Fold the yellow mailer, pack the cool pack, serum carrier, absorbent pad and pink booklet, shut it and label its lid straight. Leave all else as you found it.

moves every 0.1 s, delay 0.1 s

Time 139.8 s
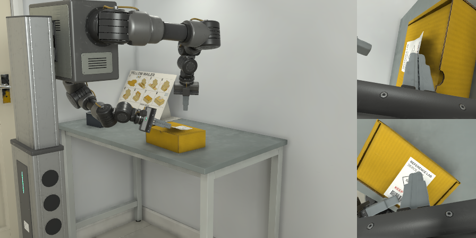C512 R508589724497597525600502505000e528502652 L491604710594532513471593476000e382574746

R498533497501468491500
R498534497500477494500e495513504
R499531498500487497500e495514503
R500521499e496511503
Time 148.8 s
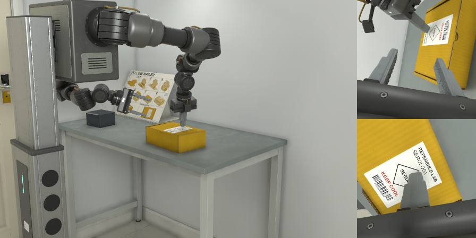C512 R507605720497597525590492544000e527510651 L466584718594533513471593475061e362568757

R500507500
R499507499
R500507500
R500508500
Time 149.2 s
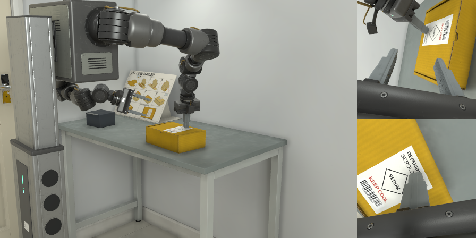C512 R509607721497597525590492544000e526511652 L466584718594532513471593475061e362568757

hold
R500507500
hold
hold
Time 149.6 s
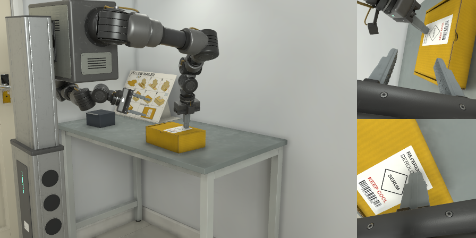C512 R509607721497597525590492543000e526512652 L466584718594532513471593475061e362568757

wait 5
R500492500
R502477496500500500513
R509470481499503501500
R517476461497505503528
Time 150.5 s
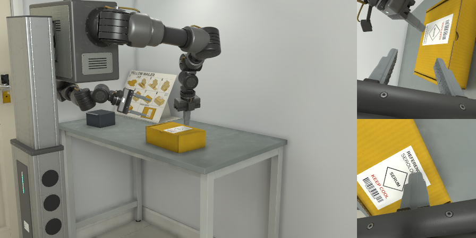C512 R510602721497597525590492543000e527509651 L466584719594533513471593475061e362568757

R523485448496507504500e525485456
R526492442496508504527e524488451
R526496441496508505500e521491450
R526497440495508505516
